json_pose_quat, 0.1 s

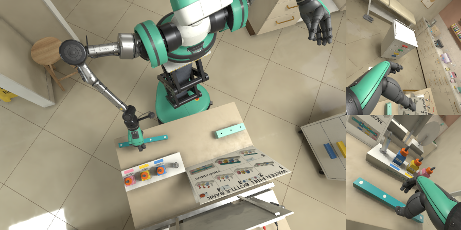R 341 -438 78, 1 0 -100, 96 -29 1, 46, tips 15 16 125, 24 77 125, 6 78 126, -10 40 66, -22 39 60. L 384 316 545, 86 -39 -34, -22 -87 44, 96, tips 15 12 123, 21 -106 124, 4 -106 125, -13 -107 122, -28 -104 102. Base. Camera 543 -348 1110, -24 12 -96, 45 89 0
{"right": {"position": [0.341, -0.438, 0.078], "rotation": [0.003, 0.803, 0.595, 0.007], "gripper": 0.046, "thumb": [0.015, 0.016, 0.125], "index": [0.024, 0.077, 0.125], "middle": [0.006, 0.078, 0.126], "ring": [-0.010, 0.040, 0.066], "little": [-0.022, 0.039, 0.060]}, "left": {"position": [0.384, 0.316, 0.545], "rotation": [0.252, 0.818, 0.025, 0.516], "gripper": 0.096, "thumb": [0.015, 0.012, 0.123], "index": [0.021, -0.106, 0.124], "middle": [0.004, -0.106, 0.125], "ring": [-0.013, -0.107, 0.122], "little": [-0.028, -0.104, 0.102]}, "base": [0.000, 0.000, 0.000]}

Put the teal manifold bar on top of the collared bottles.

{"right": {"position": [0.334, -0.432, 0.056], "rotation": [-0.007, 0.803, 0.596, 0.005], "thumb": [0.014, 0.016, 0.124], "middle": [0.007, 0.078, 0.125], "ring": [-0.010, 0.041, 0.066], "little": [-0.021, 0.039, 0.060]}, "left": {"position": [0.384, 0.315, 0.545]}}
